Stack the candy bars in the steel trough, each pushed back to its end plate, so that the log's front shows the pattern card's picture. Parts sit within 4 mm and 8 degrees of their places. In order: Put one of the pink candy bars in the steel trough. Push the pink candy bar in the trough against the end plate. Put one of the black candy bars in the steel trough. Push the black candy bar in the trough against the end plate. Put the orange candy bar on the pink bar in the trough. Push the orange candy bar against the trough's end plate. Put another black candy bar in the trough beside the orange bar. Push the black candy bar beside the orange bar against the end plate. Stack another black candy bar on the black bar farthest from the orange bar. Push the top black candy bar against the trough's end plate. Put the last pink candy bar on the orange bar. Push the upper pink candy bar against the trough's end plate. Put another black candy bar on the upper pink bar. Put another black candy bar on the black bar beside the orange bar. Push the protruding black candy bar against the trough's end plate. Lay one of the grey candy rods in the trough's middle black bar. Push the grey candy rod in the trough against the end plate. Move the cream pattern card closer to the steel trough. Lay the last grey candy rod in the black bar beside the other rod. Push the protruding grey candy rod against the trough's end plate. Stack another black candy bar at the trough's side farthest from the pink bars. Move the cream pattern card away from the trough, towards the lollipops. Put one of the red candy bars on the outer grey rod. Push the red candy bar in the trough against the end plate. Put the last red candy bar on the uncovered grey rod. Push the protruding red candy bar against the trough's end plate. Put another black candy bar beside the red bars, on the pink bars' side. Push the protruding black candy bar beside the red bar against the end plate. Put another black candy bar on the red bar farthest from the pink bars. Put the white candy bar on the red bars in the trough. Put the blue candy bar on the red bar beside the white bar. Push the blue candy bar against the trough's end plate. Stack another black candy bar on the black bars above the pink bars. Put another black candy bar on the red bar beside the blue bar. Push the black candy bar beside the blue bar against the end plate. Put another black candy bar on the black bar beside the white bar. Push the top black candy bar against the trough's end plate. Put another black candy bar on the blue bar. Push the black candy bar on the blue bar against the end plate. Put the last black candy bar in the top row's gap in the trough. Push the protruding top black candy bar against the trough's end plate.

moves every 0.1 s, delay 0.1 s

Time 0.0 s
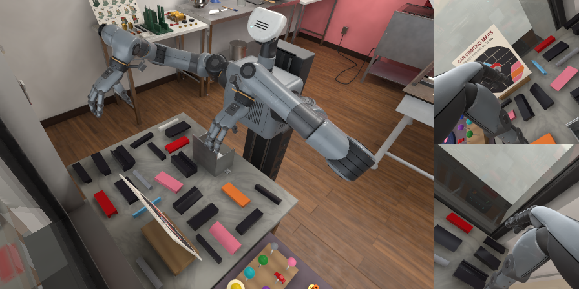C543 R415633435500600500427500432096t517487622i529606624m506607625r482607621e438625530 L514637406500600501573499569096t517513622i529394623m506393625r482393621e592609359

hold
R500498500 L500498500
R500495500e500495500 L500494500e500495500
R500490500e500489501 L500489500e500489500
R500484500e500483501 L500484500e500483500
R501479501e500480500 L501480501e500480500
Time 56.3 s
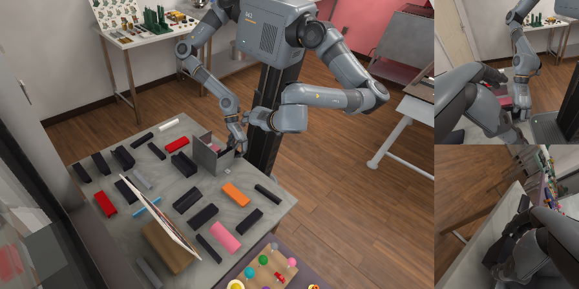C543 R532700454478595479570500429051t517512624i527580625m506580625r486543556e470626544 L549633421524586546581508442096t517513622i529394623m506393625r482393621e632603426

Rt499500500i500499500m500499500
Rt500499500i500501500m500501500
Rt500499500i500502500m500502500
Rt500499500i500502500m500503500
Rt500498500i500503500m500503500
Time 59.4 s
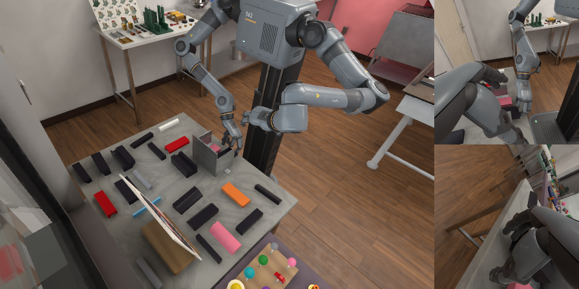C543 R527705464477595478570500429064t517507624i527587625m506587624r487540566e467625554 L549633421524586546581508442096t517513622i529394623m506393625r482393621e632603426

R493500494e498497496
R497499497m500499501e499499498
R502498502e500501501
R506495507e500501505
R509489509e499499506
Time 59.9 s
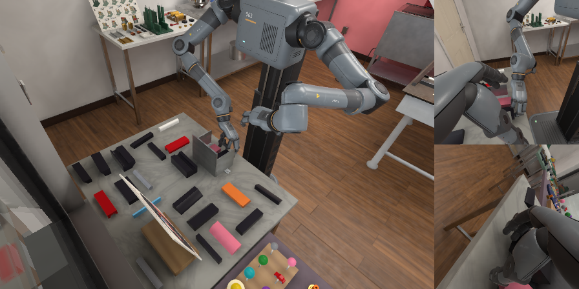C543 R524705462477595478570501429063t517507624i527587625m506586625r487540566e466624552 L549633421524586546581508442096t517513622i529394623m506393625r482393621e632603426

R508482508e496496503
R505483505e495495501
R502492502m500501499e497497500
Re500499499
hold
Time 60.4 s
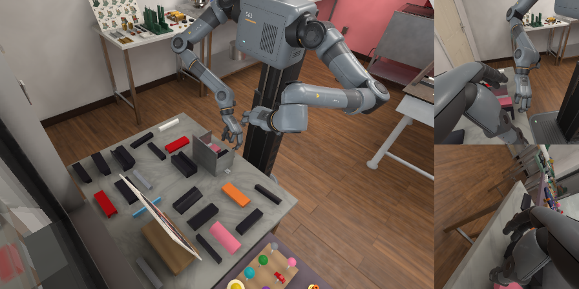C543 R527698465477595478570500429063t517507624i527587625m506586625r487540566e464622554 L549633421524586546581508442096t517513622i529394623m506393625r482393621e632603426

hold
R494493499501503500500
R488486498501507499500
R487486496501511498500
R488490495502513498500
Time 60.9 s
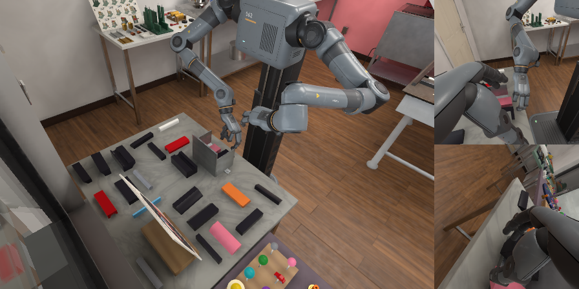C543 R524695464477595480566501425064t517507624i527587625m506587624r487540566e463621554 L549633421524586546581508442096t517513622i529394623m506393625r482393621e632603426

R489492494502515497500
R491494494502517497500
R492495494501517497500
R492496494501517497500
R493497494501518497500
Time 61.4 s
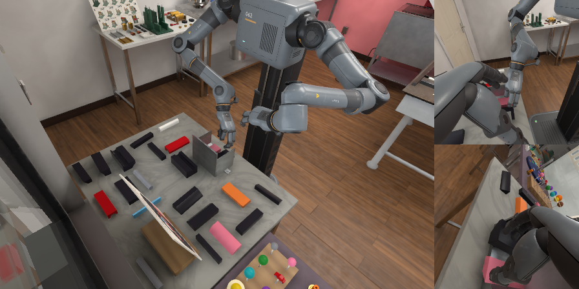C543 R518691461478597490542500409064t517507624i527587625m506587624r487540566e465624557 L549633421524586546581508442096t517513622i529394623m506393625r482393621e632603426

R495499494501518497500
R495499494501517497500
R495499494500517497500
R496499495500517497500
R496500496500518497500e512510497
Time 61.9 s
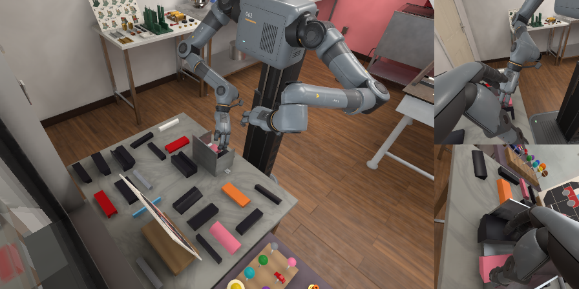C543 R515690458483598499509500400064t517507624i527587625m506587624r487540566e472631558 L549633421524586546581508442096t517513622i529394623m506393625r482393621e632603426

R497500495499518497500
R497500496499517497500
R497500496499517497500
R498501497499517497500
R498501497499518497500
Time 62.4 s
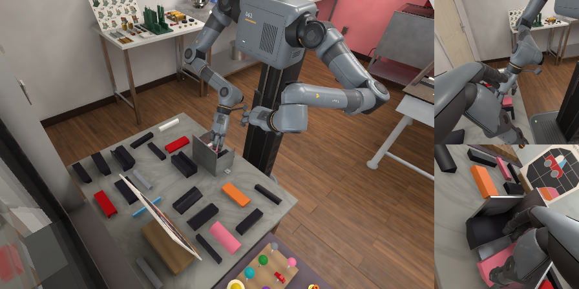C543 R514690456490599503475500403064t517507624i527587625m506587624r487540566e480637557 L549633421524586546581508442096t517513622i529394623m506393625r482393621e632603426

R499501497499518497500
R499502498498517497500
R499502499498517497500e513506497
R499502499498516497500
R499502499498514498500
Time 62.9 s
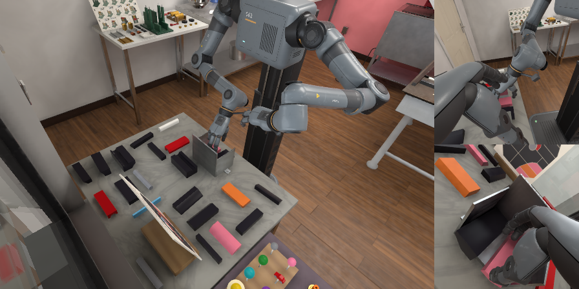C543 R513692455497600503444500417064t517507624i527587625m506587624r487540566e489642555 L549633421524586546581508442096t517513622i529394623m506393625r482393621e632603426

R499503500499513499500
R500502500499511499500
R501501500499506499500
hold
hold
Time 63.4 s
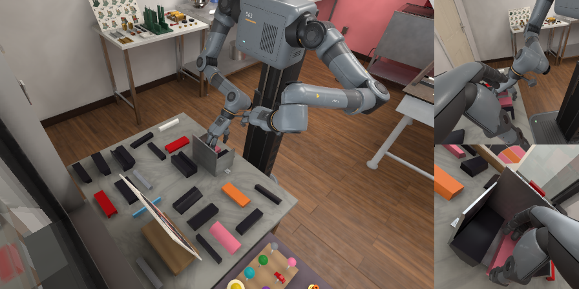C543 R513693455500600500427500431064t517507624i527587625m506587624r487540566e495644554 L549633421524586546581508442096t517513622i529394623m506393625r482393621e632603426

R499506501
R498512502
R498513502
R499512501
R500511501
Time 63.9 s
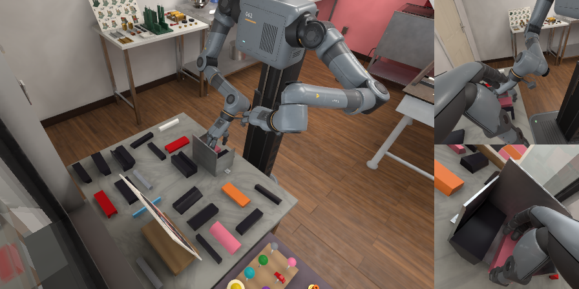C543 R512697455500600500427500431064t517507624i527587625m506587624r487540566e495645555 L549633421524586546581508442096t517513622i529394623m506393625r482393621e632603426

R501508500
R501504499
R503501498
R504499497
R503499497
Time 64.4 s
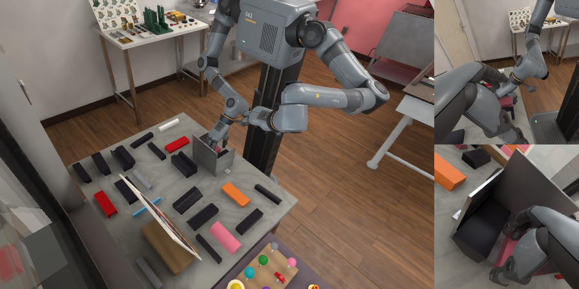C543 R513700455500600500427500431064t517507624i527587625m506587624r487540566e496645555 L549633421524586546581508442096t517513622i529394623m506393625r482393621e632603426

hold
hold
hold
R501501499499500501500
R502501498
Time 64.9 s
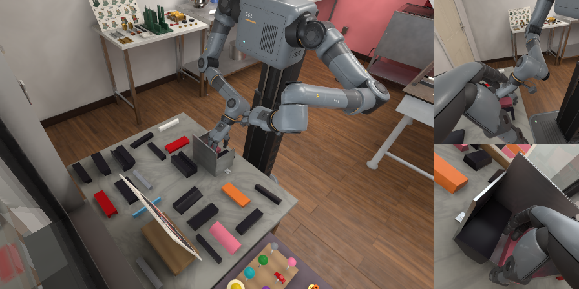C543 R514700454500600500427500431064t517507624i527587625m506587624r487540566e496645554 L549633421524586546581508442096t517513622i529394623m506393625r482393621e632603426

hold
hold
hold
Ri500499500
R499499501
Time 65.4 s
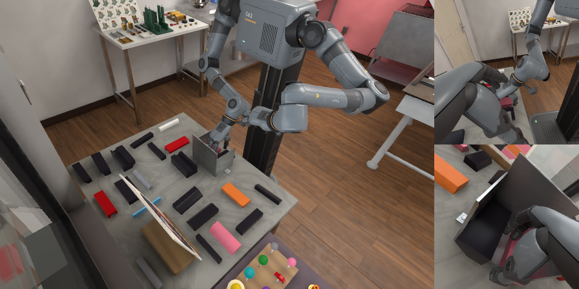C543 R514700453499600499427499431064t517507624i527587625m506587624r487540566e497645554 L549633421524586546581508442096t517513622i529394623m506393625r482393621e632603426

R496499504501500500500
R495499505e494498502
R497499503
R498496502
R499491501
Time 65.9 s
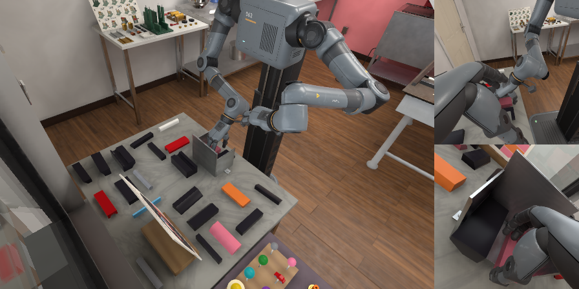C543 R513700455499600500427500431063t517507624i527586625m506587624r487540566e495645554 L549633421524586546581508442096t517513622i529394623m506393625r482393621e632603426

R500487500i500501500
R500483500
R500485500
hold
hold
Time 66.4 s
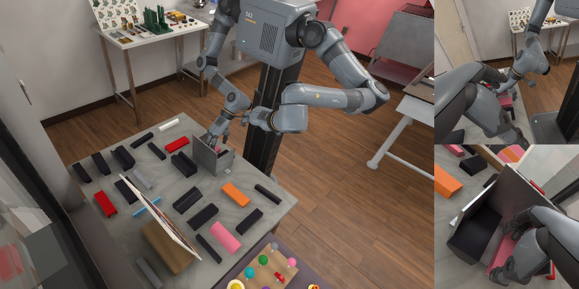C543 R513693455499600500427500431063t517507624i527587625m506587624r487540566e495644555 L549633421524586546581508442096t517513622i529394623m506393625r482393621e632603426

R500500500
hold
R498494502500501500500 L498506498499500501500
R495484505501502500500 L495516495496501502500
R491475508501503501500 L493527493494502503500
R486469510501505501500e493498503 L491534490492503504500
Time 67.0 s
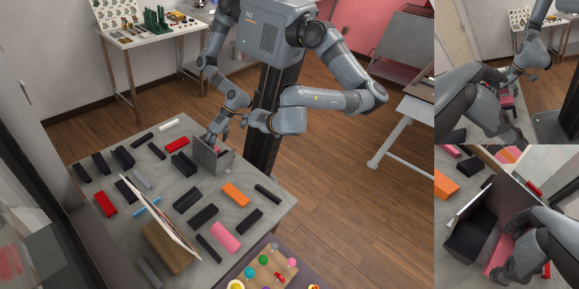C543 R511689456499600501426500432064t517507624i527587625m506587624r487540566e494644555 L548637420523587543581508441096t517513622i529394623m506393625r482393621e631604426

R479467512502507502500e491497503 L489540487490503506500
R470468514502508503500e490496504 L488545485488504507500
R461473516502509503500e488495508 L488548484487504507500
R456481518503509502500e487495512 L487549483487504508500
R454489519503508502500e487494515 L487548482487504509500
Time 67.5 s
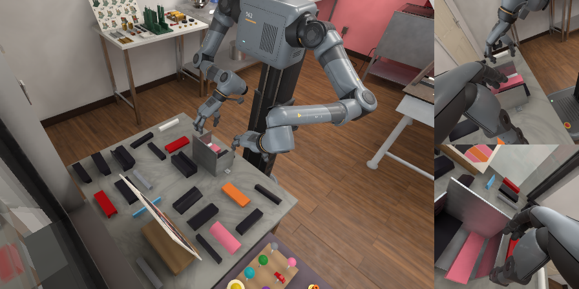C543 R497672463496600503418498443064t517507624i527587625m506587624r487540566e489643559 L542660412515596525576505435096t517513622i529394623m506393625r482393621e626612428

R452494521502508502500e486493519 L487549482487504509500
R452496523502507502500 L488548483488503508500
R454497525502506502500 L490546485490503507500
R455497526502506501500 L492541488491503506500
R455496527501505501500e488489525 L493534491493502505500
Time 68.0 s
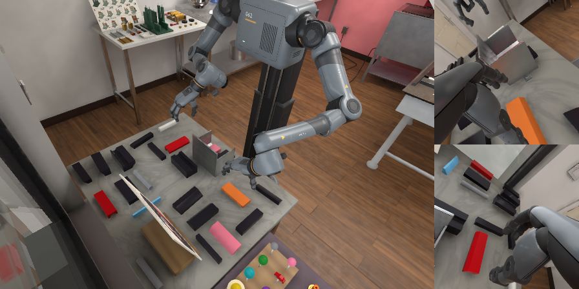C543 R471668475494599508411498455064t517507624i527587625m506587624r487540566e482639570 L535687402501600504571502429096t517513622i529394623m506393625r482393621e618621431

R455494527501504502500e487487526 L496523494495501503500
R456493528502504502500e490486525 L498510497
R458491528501504501500e492486523 L500502500499500501500
R461490526501504501500e493487521
R467490522e494489516 L501499500
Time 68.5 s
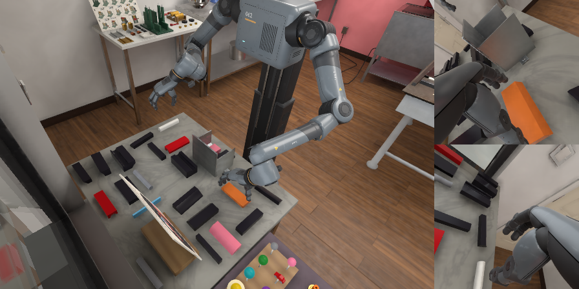C543 R447665491493599511407497462064t517507624i527587625m506587624r487540566e476632584 L532698399496600496569500428096t517513622i529394623m506393625r482393621e615624432

R472490517501502501500e494490513
R481493512
R491497505500501500500
L500500500
hold
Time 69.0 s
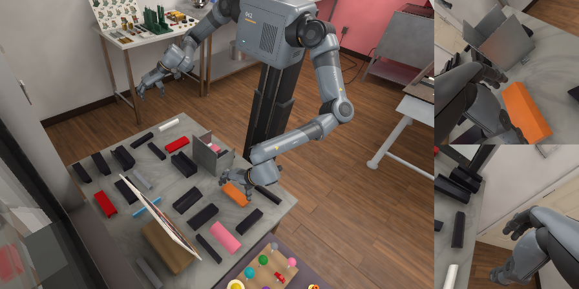C543 R434661499492599513406497465064t517507624i527587625m506587624r487540566e474627590 L533697399496600496569500428096t517513622i529394623m506393625r482393621e615625433

hold
Lt500501500i500498500
Lt500507497i501492496m500495498r500498499
Lt500515492i502486492m500487492r499492495
Lt500519488i502481487m500484489r498485491
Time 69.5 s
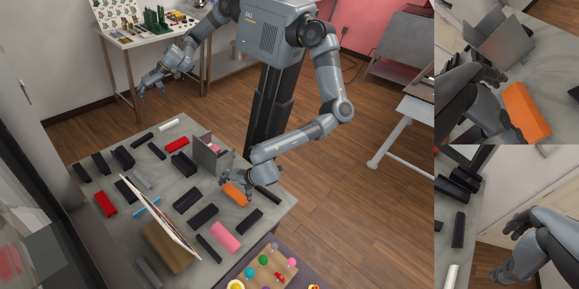C543 R434661499492599513406497466064t517507624i527587625m506587624r487540566e474627590 L533698399496600496569500428096t517516620i529392622m506391624r482392621e615625433

Lt500518487m500484488r498484489
Li501488488r498484488
Lm500491493
Lm500495496r499494494
hold
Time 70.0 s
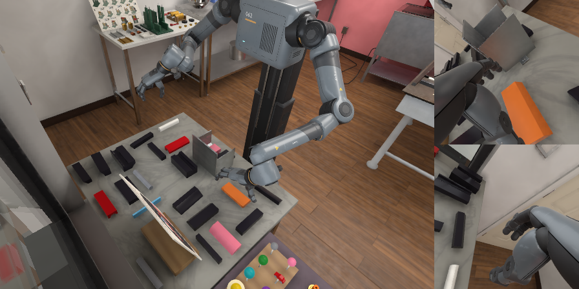C543 R434661499492599513406497466064t517507624i527587625m506587624r487540566e474628590 L533697399496600496569500428096t517537607i532372607m506371609r480371606e615625433

L501504500t500495503i500504504m500505504r501505504
L501512501r500504504
L501518501t500495503r500504504
L501520500i500501501m500501501r500502502
L502517500t500493504i500504502m500502501r501506505
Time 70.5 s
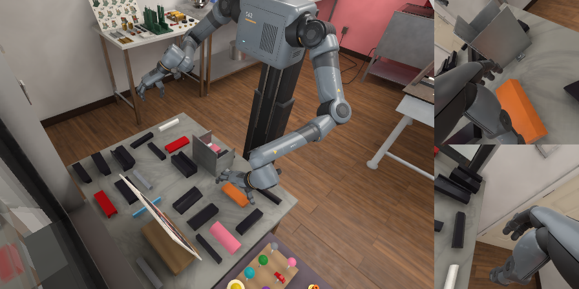C543 R434661499492599513406497466064t517507624i527587625m506587624r487540566e474628590 L533703399496600496569500428096t517532610i531375610m506374612r480374608e613626433

L501513500t500499504i499505504m500505504r501505504
L501508499t500497505r501505504
Lt500498503i500503503m500504504r501506504
Lt500496502i499505504m500505504
Lt500497501i500500499m500505504r501505504
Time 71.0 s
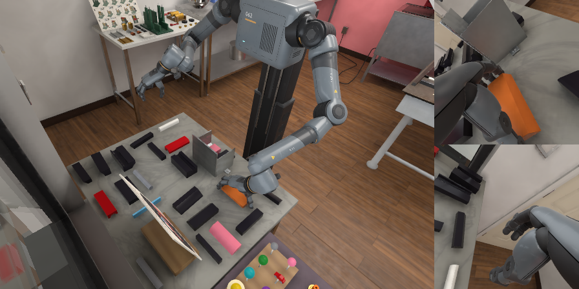C543 R434661499492599513406497466064t517507624i527587625m506587624r487540566e474628590 L533708399496600496569500428096t517527616i531380614m506379617r481382614e611627434

Li500499499m500506504r501505503
Lm500506503r501505503
Lt500499500m500501500r501506503
Lt500498500r501505503
Lt500496501r500505502
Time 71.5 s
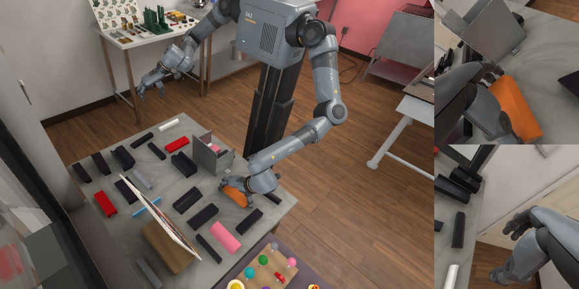C543 R434661499492599513406497466064t517507624i527587625m506587624r487540566e474628590 L533708399496600496569500428096t517524617i531379614m506385620r482390619e611627434

Lt500496502r500505501
L500500500t500496502r500505501
Lt500498500i500502501m500502500r499494498
Lt500490503i500507503m500505501
Lt499481505i499511505m500508502
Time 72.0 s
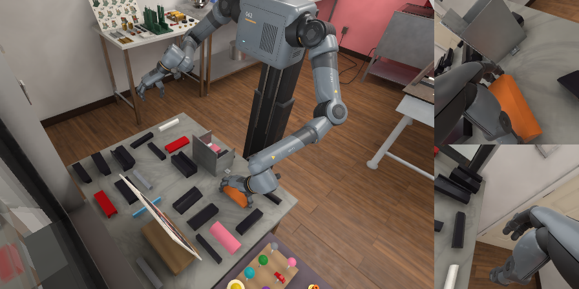C543 R434661499492599513406497466064t517507624i527587625m506587624r487540566e474628590 L534708399496600496569500428096t517519618i531380614m506384619r482392620e611627434

Lt499477506i499512505m500509503r500498499
L500494500i500510504m500510503
L500483500t501479505i500510504m500511503
L500479501500503500500i500510504
L500484504500508500500i500510504
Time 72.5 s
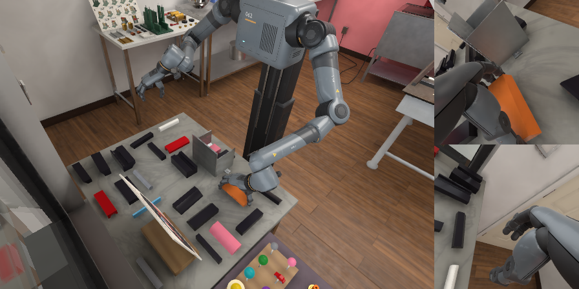C543 R434661498492599513406497466064t517507624i527587625m506587624r487540566e474628590 L534704398496600496569500428096t516516619i530384616m506384620r482388619e613627434

L501491507500513500500
L502496509500516500500
L503499510501518499500
L503499510501519499500
L503498511500519500500
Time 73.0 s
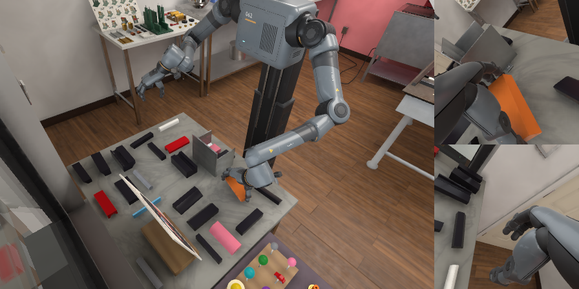C543 R434661499492599513406497466064t517507624i527587625m506587624r487540566e474628590 L534701403496600498546500411096t516516619i530384616m506384620r482388619e611625431

L505498511500518500500
L505498511500518500500
L504498511500519500500t502480504
L504498510500519499500
L503498510500518499500
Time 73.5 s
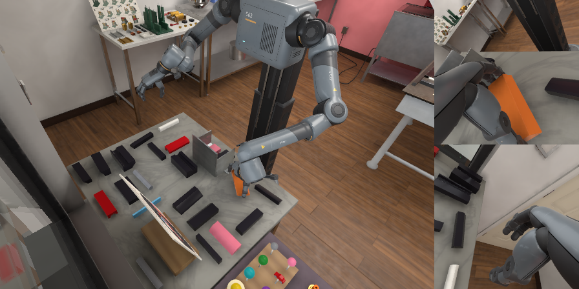C543 R434661499492599513406497466064t517507624i527587625m506587624r487540566e474628590 L537700409495600499511500401096t517516619i530384616m506384620r482388619e608624430

L503499510500518500500
L504498510500519500500
L504498509500518499500
L503499509500518499500
L503499509501518500500
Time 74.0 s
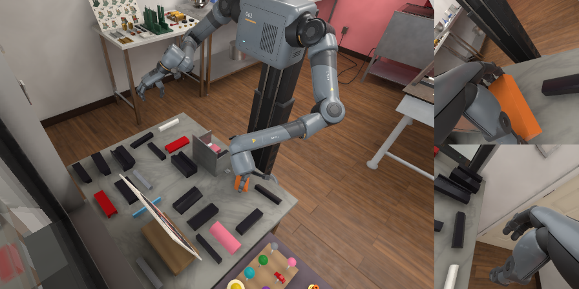C543 R434661499492599513406497466064t517507624i527587625m506587624r487540566e474628590 L539699414495600501476500403096t517516619i530384616m506384620r482388619e605623429

L503499508501517500500
L503500507500514500500
L502500506500512500500
L502500504500509499500
hold
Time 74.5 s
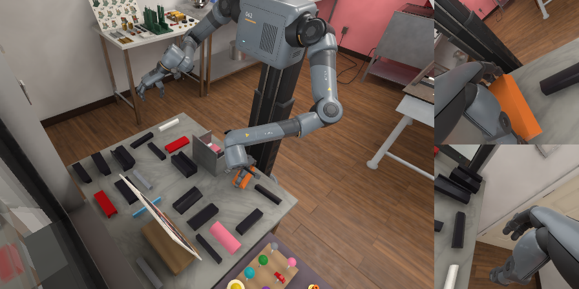C543 R434661499492599513406497466064t517507624i527587625m506587624r487540566e474628590 L540699418496600503449500414096t517516619i530384616m506384620r482388619e603622428

hold
hold
L500506501500500501500
L500514501
L501516501
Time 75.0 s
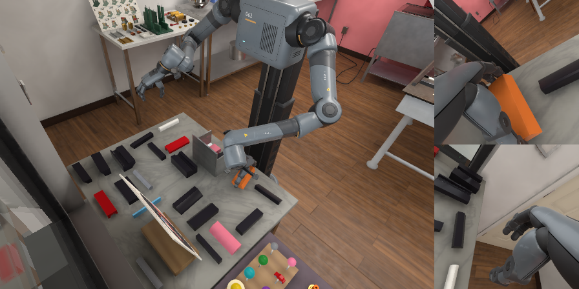C543 R434661499492599513406497466064t517507624i527587625m506587624r487540566e474628590 L540702419496600503448500415096t517516619i530384616m506384620r482388619e602623428

L500513501
L500508501
hold
hold
hold
L501500500
